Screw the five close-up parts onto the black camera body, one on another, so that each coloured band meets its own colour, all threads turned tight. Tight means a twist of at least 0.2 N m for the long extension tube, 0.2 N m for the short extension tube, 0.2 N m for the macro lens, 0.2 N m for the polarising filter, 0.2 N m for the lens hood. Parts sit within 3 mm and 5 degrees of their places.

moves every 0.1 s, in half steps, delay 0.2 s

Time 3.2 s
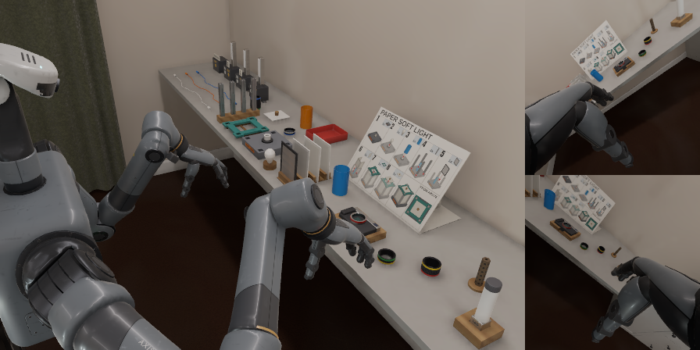C530 R534653427500600501586499550096t517487622i529606624m506607625r482607621e487633331 L458663514500600499413500450096t517513622i529394623m506393625r482393621e382685503

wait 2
Rr501490501
Rr504458495
Rr505437468
Rr504447448
Rr501475453
hold
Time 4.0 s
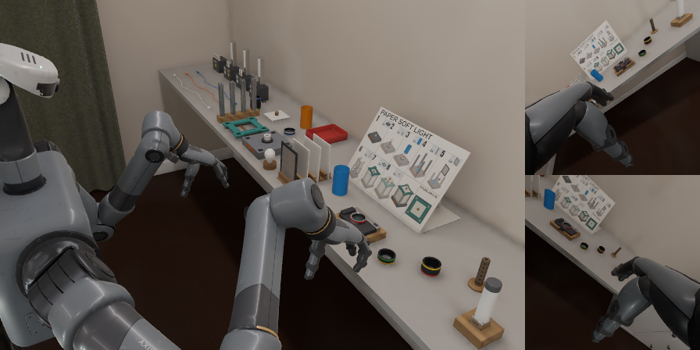C530 R534653427500600501586499550096t517487622i529606624m506607625r487552605e487633331 L458663514500600499413500450096t517513622i529394623m506393625r482393621e382685503

Rr500500492
Rr500500497
R500504500 L500504500
R500518500e500518500 L500518500e500518500
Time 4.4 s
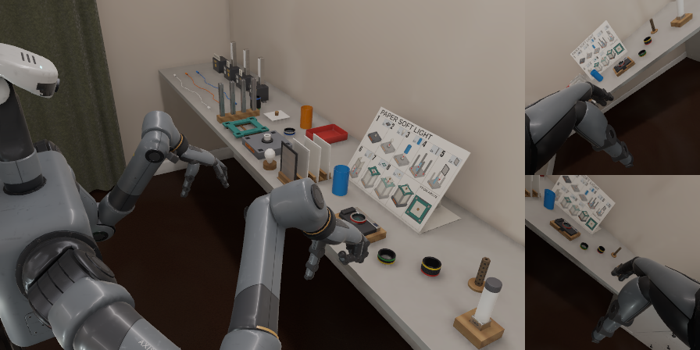C530 R534653427500600501586499550096t517487622i529606624m506607625r487540568e487633331 L458663514500600499413500450096t517513622i529394623m506393625r482393621e382685503

R500534500e500536500 L500534500e500536500
R500548500e500544500 L500548500e496544498
R500550500e498544498 L500550500e490544496
R500544500e500540500 L498544500e496540500
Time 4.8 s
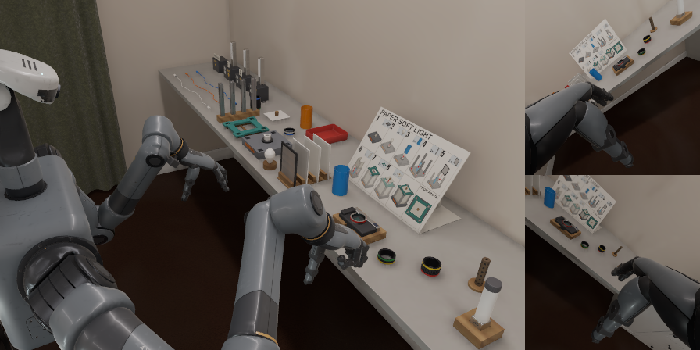C530 R534657427500600501586499550096t517487622i529606623m506607625r487540567e487637331 L458667513500600499413500450096t517513622i529394623m506393625r482393621e381689502

R498538500e500540500 L498538500e500540500
R500538500e500540500 L500538500e502540500
R500534500e502538502 L500534500e506538502
R500522500e504532502 L500524500e512532506
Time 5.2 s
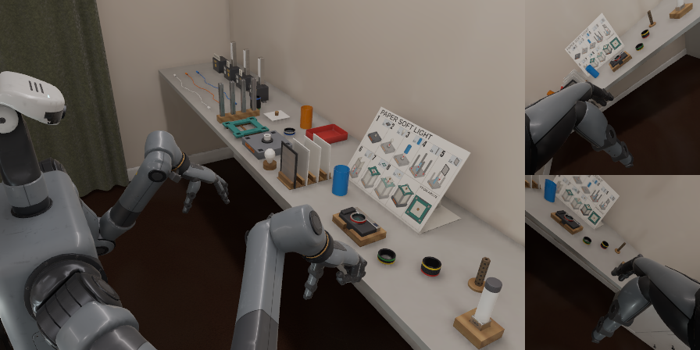C530 R534669427500600501586500550096t517487622i529606623m506607625r487540567e487648331 L457678514500600499413500450096t517513622i529394623m506393625r482393621e380701502

Le510516504
R500500500 L500500500
hold
hold
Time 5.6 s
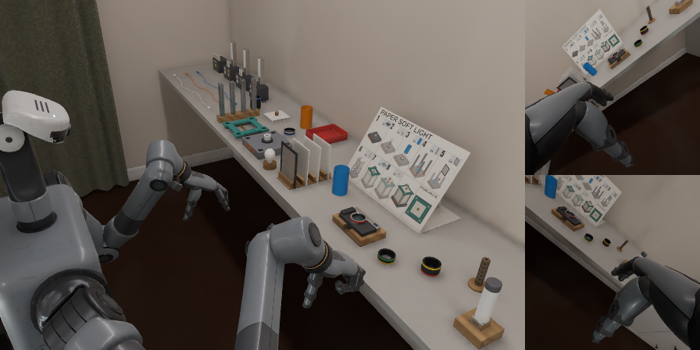C530 R534673427500600501586500550096t517487622i529606623m506607625r487540567e487653331 L458683514500600499413500450096t517513622i529394623m506393625r482393621e382705503

hold
B501500502
B503500510
B507500523
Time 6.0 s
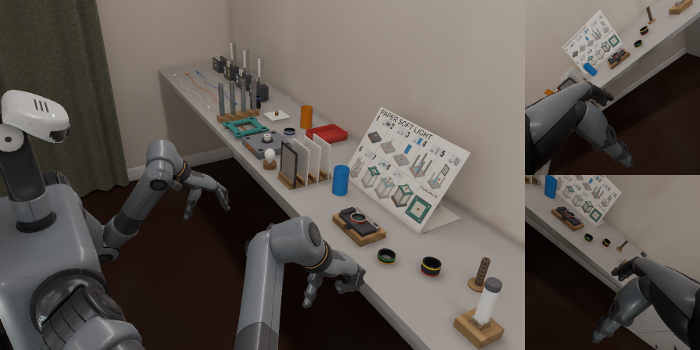C530 R534673427500600501586499550096t517487622i529606623m506607625r487540567e487652331 L458682514500600499413500450096t517513622i529394623m506393625r482393621e382705503

R500500504 L500500504 B512500538
L500502506 B516501551
R502502506 B519501561
B521501566
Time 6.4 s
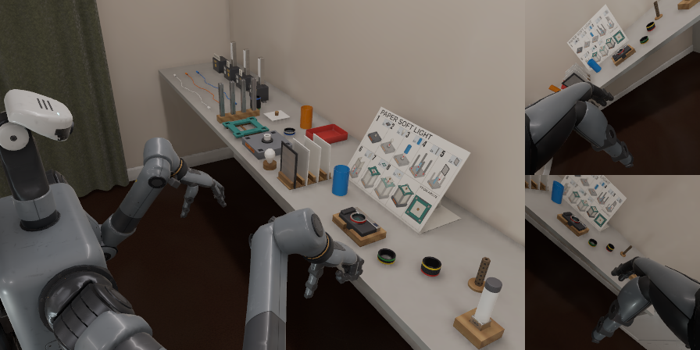C530 R535672437500600501583499556096t517487622i529606623m506607625r487540567e494653339 L454682519500600500416500445096t517513622i529394623m506393625r482393621e379705504

R498500502 L498500500 B522502570
B523502574
L498500500 B524502574
B523502570
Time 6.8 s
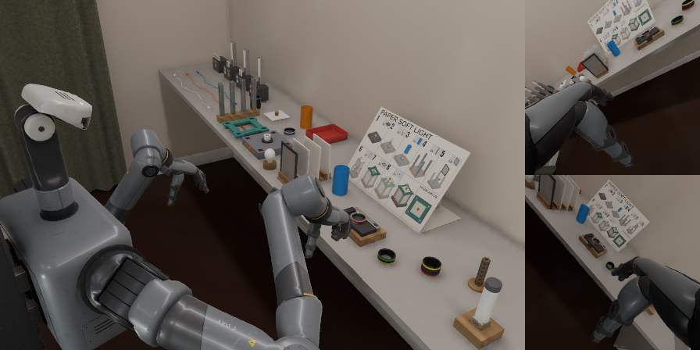C530 R535673472500600501571499571096t517487622i529606623m506607625r487540567e514653368 L438682536500600500429500430096t517513622i529394623m506393625r482393621e368705506

B521502564
B518501556
B515501546
R500498496 B511501535
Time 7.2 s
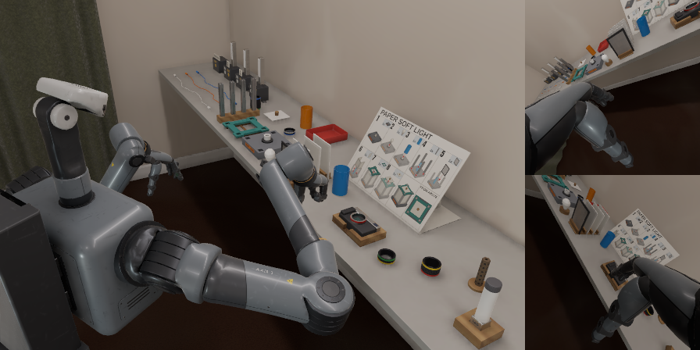C530 R526673510500600500553500585096t517487622i529606623m506607625r487540567e529653404 L418683552500600499446500416096t517513622i529394623m506393625r482393621e356705506

L502498498 B507501523
R502500496 B504500509
L502498496 B507500499
R502498496 B518500493
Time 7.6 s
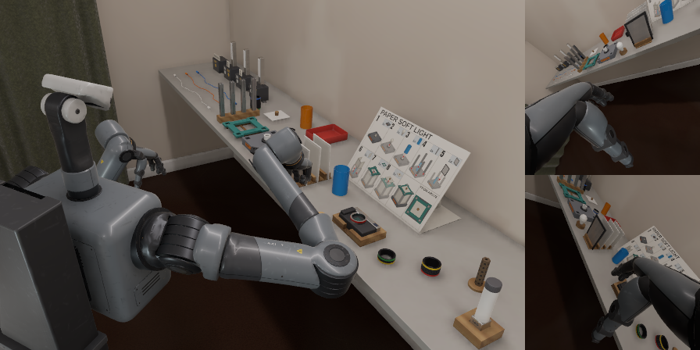C530 R518673529500600500543500590096t517487622i529606623m506607625r487540567e533653423 L406683557500600499456500410096t517513622i529394623m506393625r482393621e349705505

B533500488
L504506510 B545500483
B554499480
B559499478
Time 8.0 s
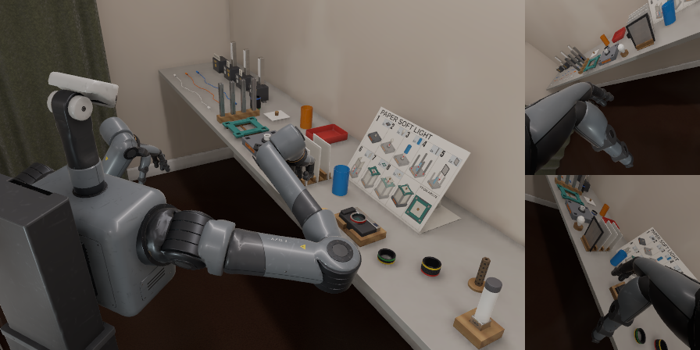C530 R524672535500600501545499589096t517487622i529606623m506607625r487540567e539653431 L412682565501600500455500411096t517513622i529394623m506393625r482393621e357705518

R502500496 B559499479
B556499481
R498498500 B549499483
B540499486
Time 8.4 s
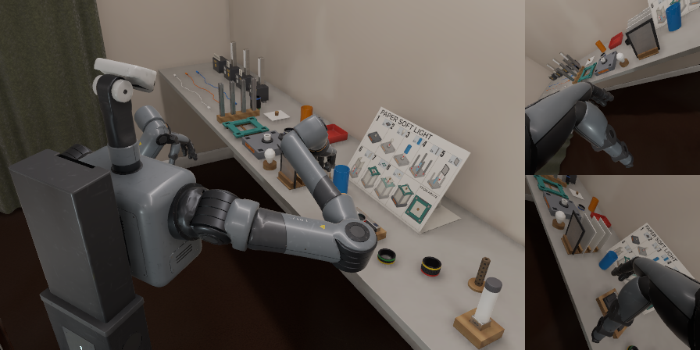C530 R542673551500600501550500587096t517487622i529606623m506607625r487540567e550652445 L433683588500600499449500414096t517513622i529394623m506393625r482393621e374705544

B527500491
B514500496
hold
R494496494
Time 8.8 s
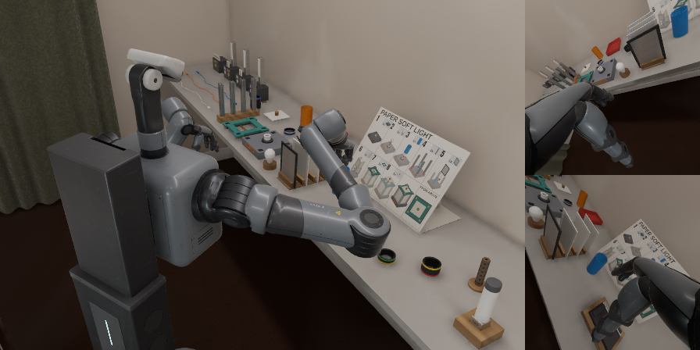C530 R554673560499600500553500585096t517487622i529606623m506607625r487540567e556652453 L446683602500600499446499416096t517513622i529394623m506393625r482393621e384705557

hold
hold
hold
hold
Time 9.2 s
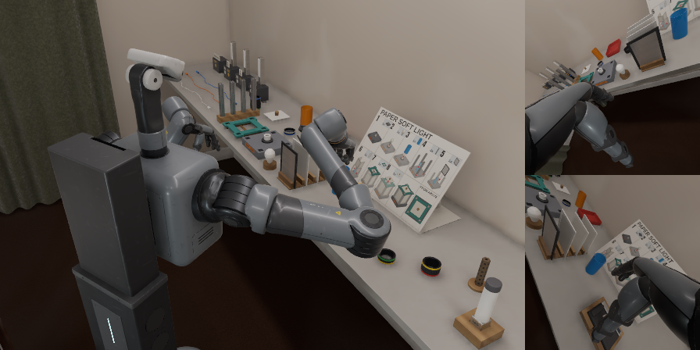C530 R553672559500600501553499584096t517487622i529606623m506607625r487540567e556653452 L446682601500600500446500416096t517513622i529394623m506393625r482393621e383705556

hold
hold
hold
R506502496500488500500t500501500i500499500m500499500
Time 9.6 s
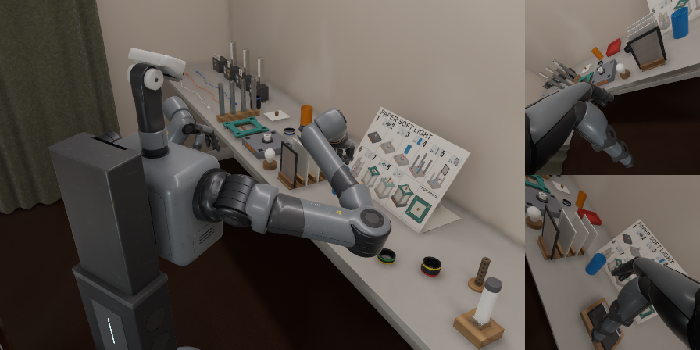C530 R553673559500600501553499585096t517487622i529606623m506607625r487540567e556653453 L445682601500600500446500416096t517513622i529394623m506393625r482393621e383705556

R512502490498474500500t500506502i499494501m500493500
R519504481498460500500t500512502i499489501m500488500
R523508475500448500500t500514502i499486501m500488500
R531512471502438500500t500511500i499489500m500488500
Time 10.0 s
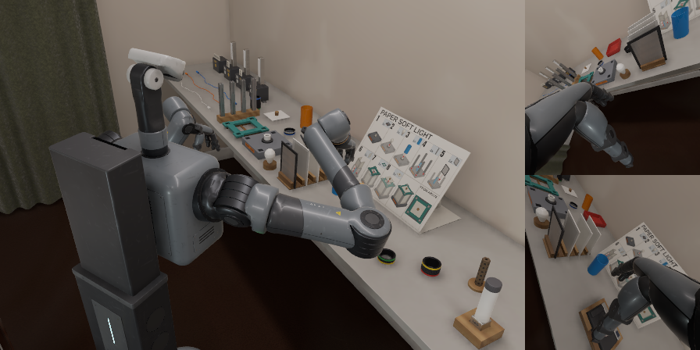C530 R555673558500600500545500589096t517488622i529604624m506605625r487540567e556652450 L445683601500600499446500416096t517513622i529394623m506393625r482393621e383705556

R537514467502432502500t500504499i500495500m500495500
R541518461500430500500t500502499i500498500m500496500
R543520459500430500500t500502500i500498500m500498500
R550524454500430500500t500506501i500496500m500496500r500500498
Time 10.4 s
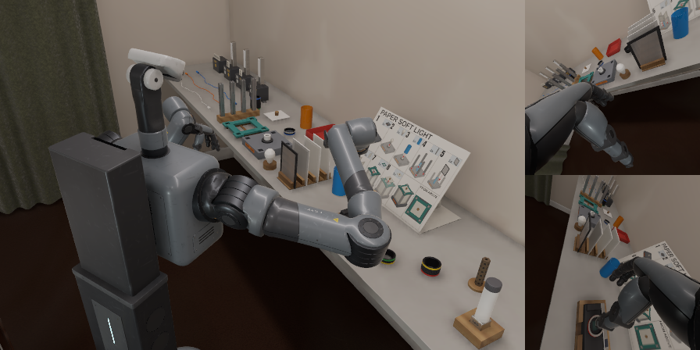C530 R561676552500600500501500600071t517503624i527589625m506591625r487540567e554651442 L445682601500600500446500416096t517513622i529394623m506393625r482393621e383705556

R556528448502434500500t500501500i500499500m500499500r500499500
R564532442500438500500i500501500r500500501
R570536436500442498500r500500501
R574540430500452498500
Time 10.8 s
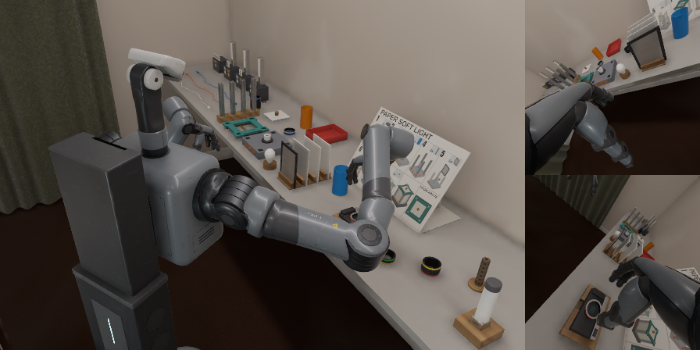C530 R573681541500600501452499588065t517506624i527587625m506588625r487540566e553655443 L446682601500600500446500416096t517513622i529394623m506393625r482393621e383705556

R579542425498462498500
R583544423498472498500
R585546423498480498500
R585546423498488498500
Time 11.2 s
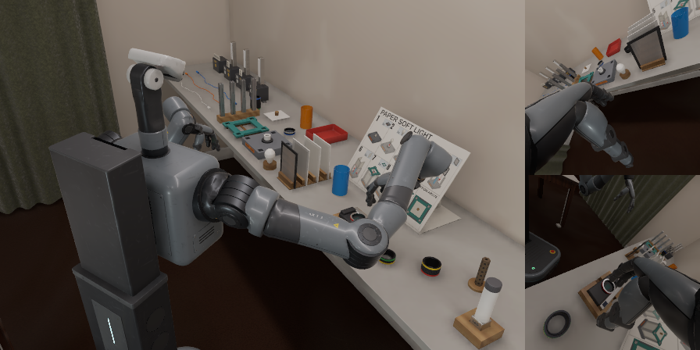C530 R591691524500600501422499562068t517504623i527588625m506589625r487540567e554657449 L446682601500600500446500416096t517513622i529394623m506393625r482393621e383705556

R581546425496494498500
R572542434
R562538444498498498500
R543528459
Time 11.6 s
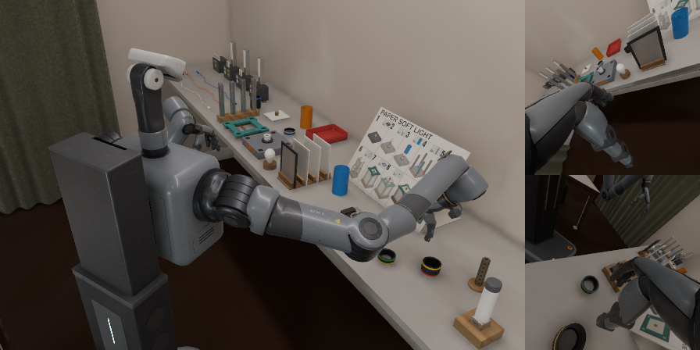C530 R607700509499600501417499556068t517504623i527589625m506589625r487540567e555657454 L446682601500600500446500416096t517513622i529394623m506393625r482393621e383705556

R527520475
R514508486
hold
hold
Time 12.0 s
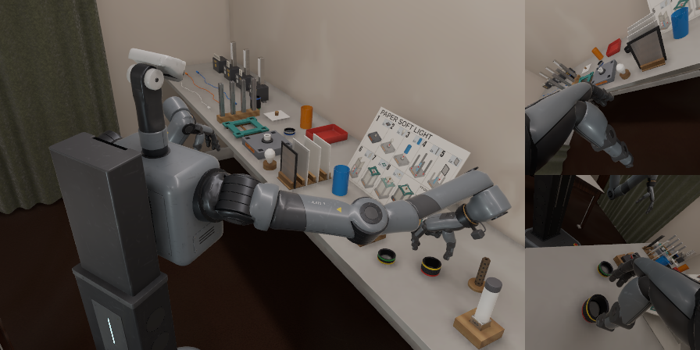C530 R618707499499600501416499555068t517504623i527589625m506589625r487540567e557653467 L446682601500600500446500416096t517513622i529394623m506393625r482393621e383705556

hold
hold
Re502488494
Re502482492
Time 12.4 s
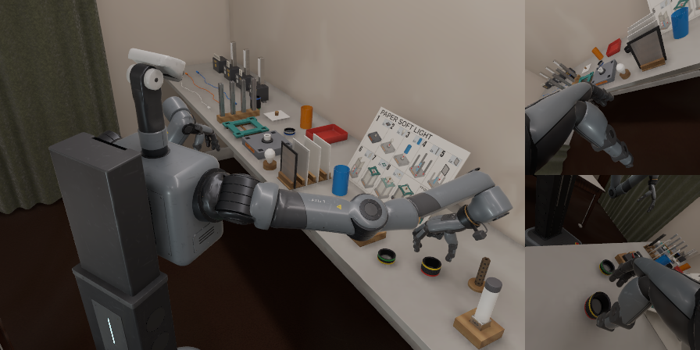C530 R618707499500600500416500555068t517504623i527589625m506589625r487540567e557653466 L446682601500600500446500416096t517513622i529394623m506393625r482393621e383705556

Re504478496
Re504480500
R502498500e500478500
R502498500500502500500e500478502
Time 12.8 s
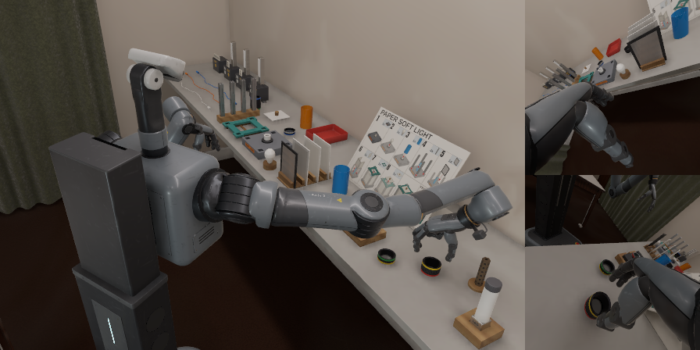C530 R618707499500600500416500555068t517504623i527589625m506589625r487540567e558649466 L446682601500600500446500416096t517513622i529394623m506393625r482393621e383705556

Re500480504
Re500482506
Re502482504
R502498500500500498500e502482504
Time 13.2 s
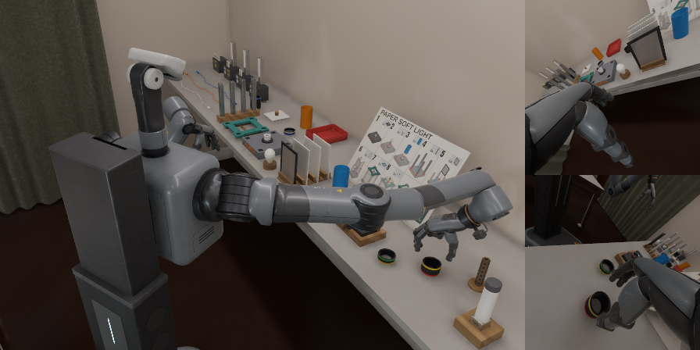C530 R618707499500600500417500555068t517504623i527589625m506589625r487540567e558645466 L446682601500600500446500416096t517513622i529394623m506393625r482393621e383705556

Re502478508
Re502482512
R500498500e501488516
R502502500t500505500i500496500m500496500e501494522
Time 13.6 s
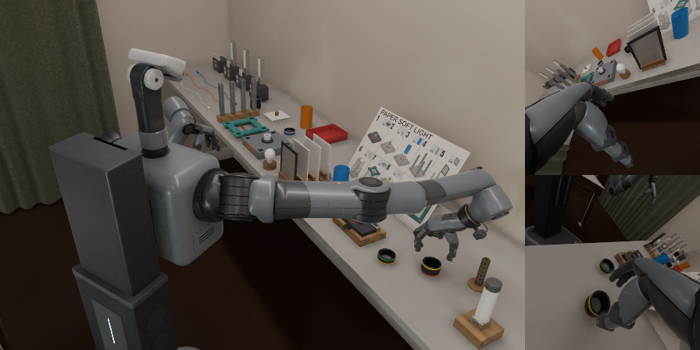C530 R618707499500600500417500555068t517504623i527589625m506589625r487540567e558641467 L446683601500600500446500416096t517513622i529394623m506393625r482393621e383705556

R506514500t500507500i500497500m500497500
R504526498500498500500t500501500i500499500m500499500
R496532500500498502500t500503500i500498500m500498500e495536516 Le500498500
R496526496t499500500e498532494
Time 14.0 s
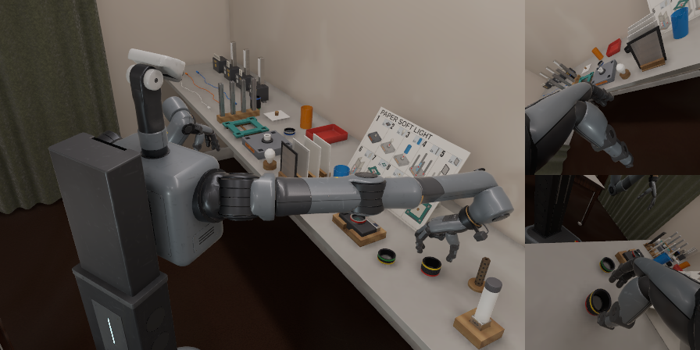C530 R619710499500600500416500555060t517509623i527586625m506586625r487540567e557643477 L445682601500600500446500416096t517513622i529394623m506393625r482393621e383705556

R498522494t500501500e498534488
R498518498e498530492
R500516498e496518506
R500514498e495500522
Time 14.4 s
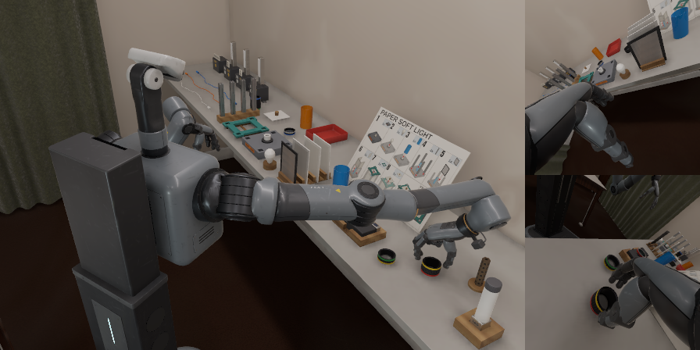C530 R618714499500600500416500555059t517509623i527584625m506584625r487540567e557650475 L446682601500600500446500416096t517513622i529394623m506393625r482393621e383705556

R498508502e497494524
Re500494514
R500500500
hold
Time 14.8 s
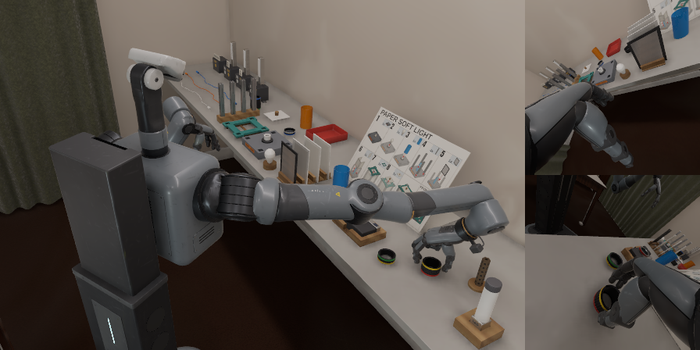C530 R618717499500600500416500555059t517509623i527584625m506584625r487540567e556650478 L446682601500600500446500416096t517513622i529394623m506393625r482393621e383705556

hold
hold
hold
R502502500500506500500t500503500i500497500m500497500
R504506500500512500500t500505500i500495500m500495500e502510486
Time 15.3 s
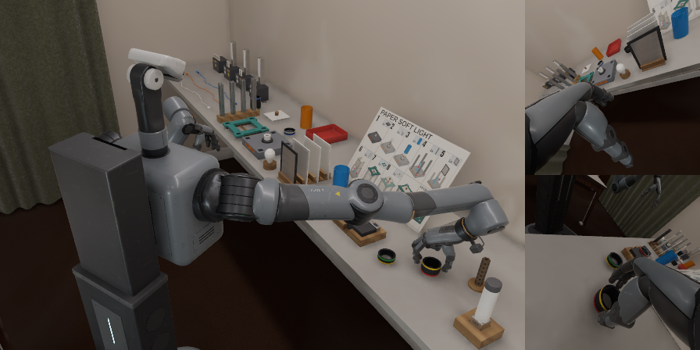C530 R618717498500600500416500555059t517509623i527584625m506584625r487540567e556650478 L446682601500600500446500416096t517513622i529394623m506393625r482393621e383705556

R504506500500510502500t500505500m500495500e499518468
R502502500500506500500t500504500i500495500m500495500e501518464 Le502502502
Rt500504500i500495500m500495500e503510476
Rt500504500i500495500m500495500
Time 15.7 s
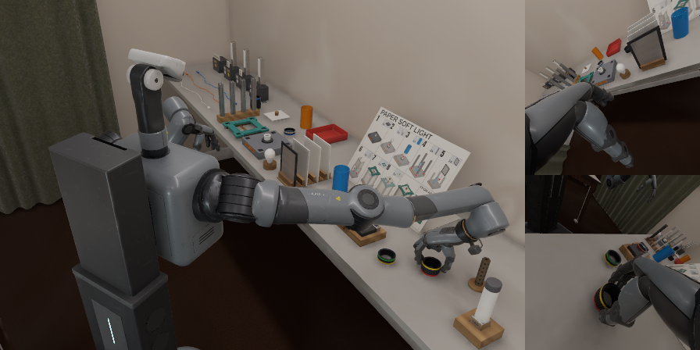C530 R619718498500600500420500560050t517514623i527580625m506580625r487540567e557652475 L445683601500600500446500416096t517513622i529394623m506393625r482393621e383705556

R498500500t500502500i500499500m500499500
Rt501511499i500496500m500496499r500500498
Rt501518497i500493499m500493498r500500497
R500498498t501521496i499491498m500491497
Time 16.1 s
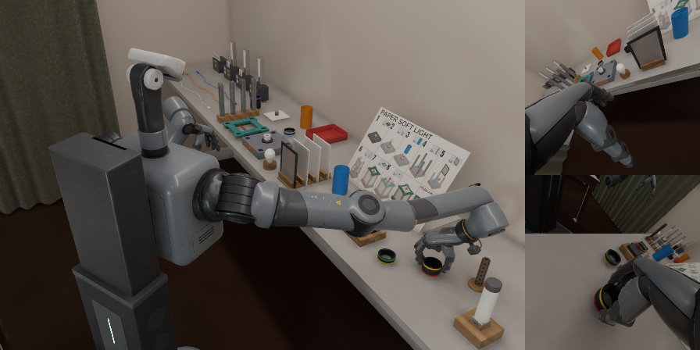C530 R619717499500600500420500561047t517514624i526577625m506577625r487540567e557654471 L445683601500600499446500416096t517513622i529394623m506393625r482393621e383705556

R498490500500496500500t501521496i499489498m500489497r500500497
R496478502500488500500i499488498r500500497
R487468516500478500500
R473462531500468500500r500500497
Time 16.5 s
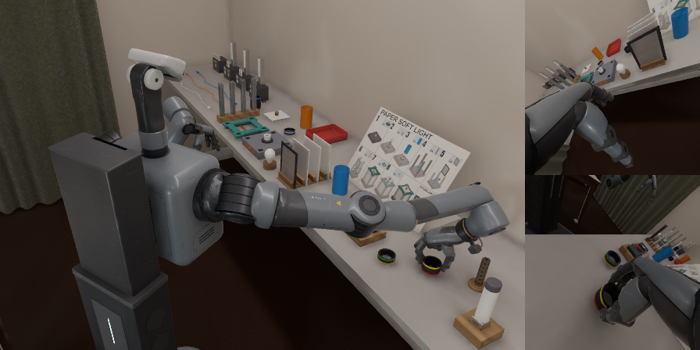C530 R619715499500600500418500557044t516516623i526577625m506577625r487540562e557653471 L446682601500600500446500416096t517513622i529394623m506393625r482393621e383705556

R454460546500458500500
R444460558500452500500e501496480
R440460566500450500500i499489498r500501497e504478496
R438462568500450500500e506472510
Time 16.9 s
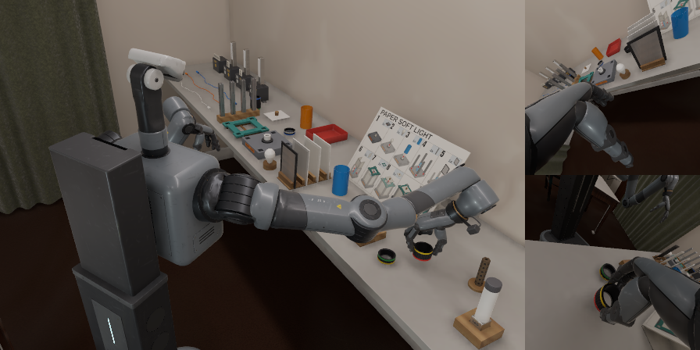C530 R610707509501600500405501530044t516516623i526576625m506577625r487540560e557654466 L446682601500600500446500416096t517513622i529394623m506393625r482393621e383705556

R436462570500448500500e505472522
R436466568500448502500e503462530
R438468568500450502500t503521496r500502499e503456540
R438468570500450500500e499452542
